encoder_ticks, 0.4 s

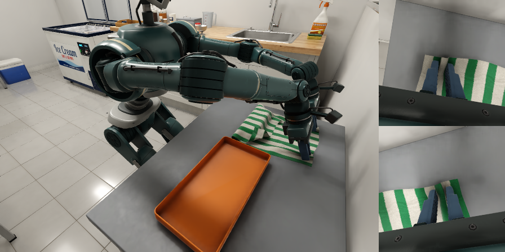R joints 102 18 -116 76 -99 63 -105, 621 -110 16, 42 -9 -90, -21 -98 0, 17. L joints 83 14 -84 62 67 -70 37, 656 60 16, 41 -9 -91, -22 -98 0, 14. Torso joints 265. Base. Camera 457 -630 431, -33 74 -59, 92 39 -2
3206,2251,726,2913,923,2761,853,17,2991,2211,1092,2755,2811,1250,2471,14,265,0,0,2048

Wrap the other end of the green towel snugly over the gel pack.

3199,2240,726,2898,927,2764,851,8,2987,2205,1090,2750,2807,1251,2478,6,265,0,0,2048
